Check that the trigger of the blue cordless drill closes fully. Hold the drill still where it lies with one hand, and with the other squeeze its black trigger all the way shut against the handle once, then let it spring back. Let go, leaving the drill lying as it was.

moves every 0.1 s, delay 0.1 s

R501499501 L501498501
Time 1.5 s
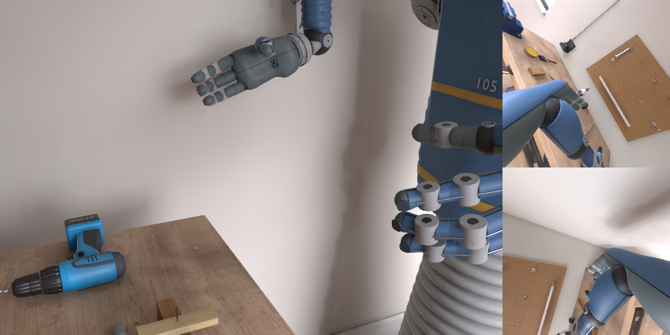C522 R490550535468499405414543528154t526483696i537667699m507668700r478668694e548437588 L554558395409511539536480591154t526517696i537333699m507332700r478331694e656453370

Ri499500500m500497500
Ri496500500m500469498r500484502
Ri493500499m501431477r500434490
Ri492500499m503415440r502407454
Ri494501499m503440433r504422417
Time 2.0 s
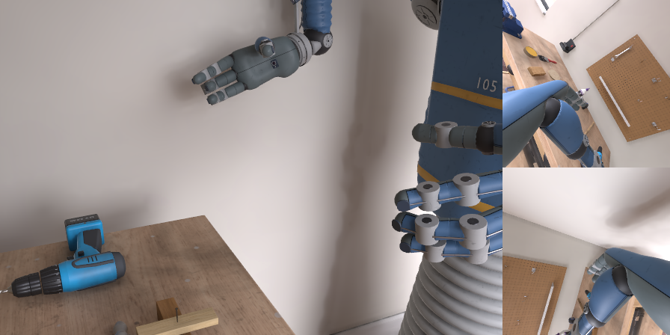C522 R490550535468499405414543528140t526483696i533666698m507630694r478641695e548437588 L554558395409511539537480591154t526517696i537333699m507332700r478331694e656453370

Rm503475454r504466428
Ri499500500
Rm500499491r500501489
Rm500500493
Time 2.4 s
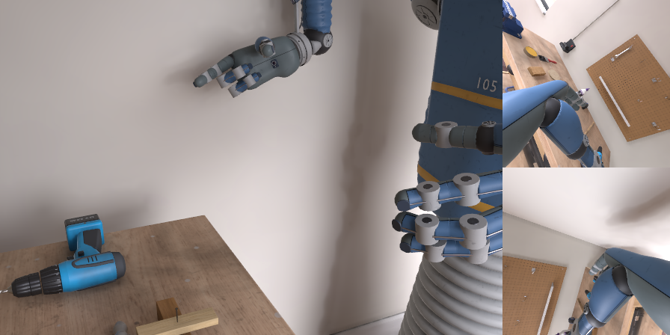C522 R490550535468499405414544528110t527482696i527668697m511570627r482565609e548437588 L554558395409511539537480591154t526517696i537333699m507332700r478331694e656453370

Rr500500499 Li499500500m500503500
Li496500500m500531498r500517502
Li493500499m501569477r500566490
Li492500499m503585440r502593454
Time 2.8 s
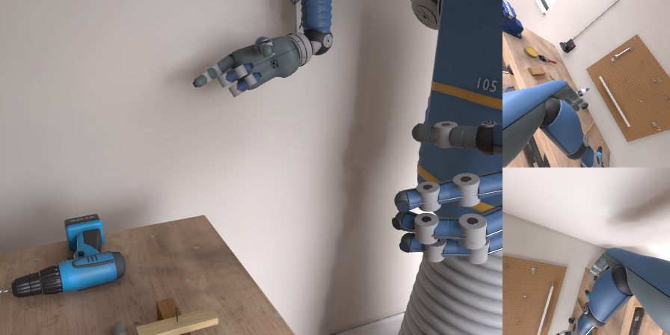C522 R490550535468499405414543528110t526482696i527667697m511570620r482565606e548437588 L554558395409511539537480591154t526517696i536333698m507342700r478336694e656453370

Li494499499m503560434r504577417
Lm502524454r504534428
Li499500500m501506482
Lm501502490r500500490
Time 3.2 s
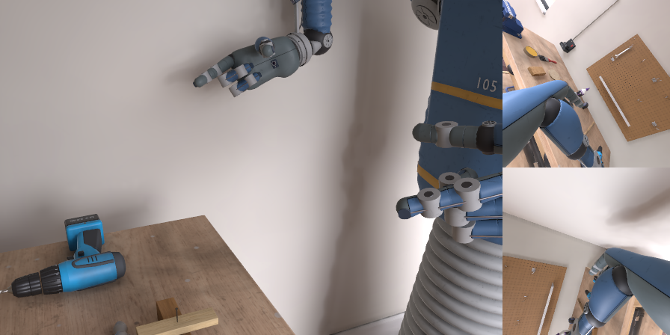C522 R490550535468499405414543528110t526482696i527667697m511570620r482565607e548437588 L554558395409511539537480591111t527518696i527332697m510429628r482436612e656453370

Rt500501500i500499500 Lt500499500i500501500m501500493
R499499499501499501500t500505501i500495501 L497499503499500500500t500495502i500505502r500500499
R495500496502499502500t500507502i499494502 L491500505498501499500t500493502i500507502
R490502491505497503500t500507502i499493502 L482501508496502498500t500493501i499507502
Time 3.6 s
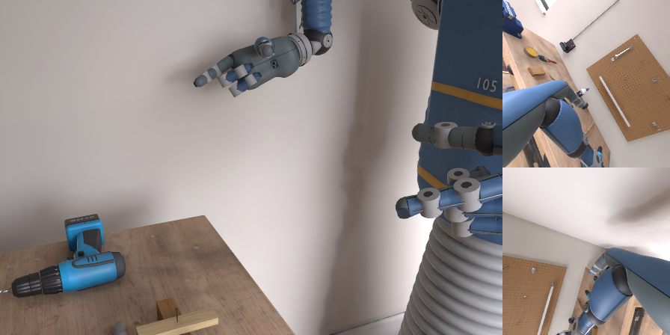C522 R490550535469499405414543528106t527485697i527664698m511570620r482565607e548437587 L553558395409511539537480591106t527514697i527336698m511430620r482436607e655453370

R484504485507496504500 L473502511494504497500t500497501i499506502
R478507479510495505500t500502500i500495500e499505470 L462504515492505495500t500490502i500512502m500500497r500500497
R472508474512494507500t500502500i500497500e499506463 L454505519490506494500t500498501i500503501m500500499r500500499
R468510469514493508500t500507500i500496500e500508456 L445506523488506493500t500490502i500508502m500500497r500500497
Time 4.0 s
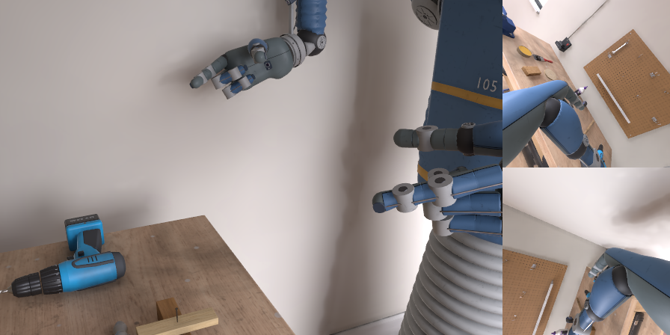C522 R486552531472503404412538527098t527490698i526657700m511570620r482565606e548438584 L547559398410515541539483591095t526508699i526345701m511430619r482435606e649452373

R464511465516492509500t500505502i500493502m500500498r500500498e501510453 L438507526486507492500t500502498i500498498m500500502r500500502
R462513463518491510500t500497499i500497500m500500499r500499500e501513451 L434508528485508492500t500496498i500502498
R460513462518491511500t500502498i500498499r500500501e501515451 L431509529484508491500t500502499i500496499m500500501r500500501
R459514463519491511500t500506499m500500501r500500501e501517452 L431510529484508491500t500488501i500511501m500500495r500500496
